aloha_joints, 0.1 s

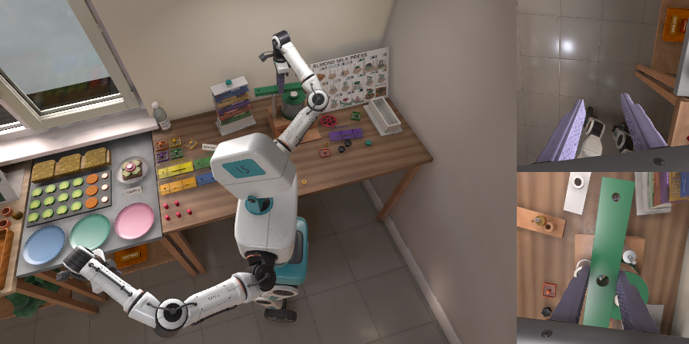R joints 55 140 -44 76 -67 115 -63, 38 -663 353, 1 1 -100, 26 -97 0, 39. L joints 124 35 -107 62 113 -106 -119, 538 293 308, 0 0 -100, 56 -83 0, 53. Torso joints 387. Base. Camera -32 492 1391, 10 -53 -84, -99 -10 -5
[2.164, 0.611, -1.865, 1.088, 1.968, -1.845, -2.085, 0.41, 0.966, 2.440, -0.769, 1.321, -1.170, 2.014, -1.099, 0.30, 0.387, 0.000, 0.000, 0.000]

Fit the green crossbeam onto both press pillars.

[2.165, 0.611, -1.865, 1.087, 1.968, -1.846, -2.086, 0.41, 0.870, 2.417, -0.795, 1.078, -1.214, 2.009, -1.370, 0.24, 0.387, 0.000, 0.000, 0.000]
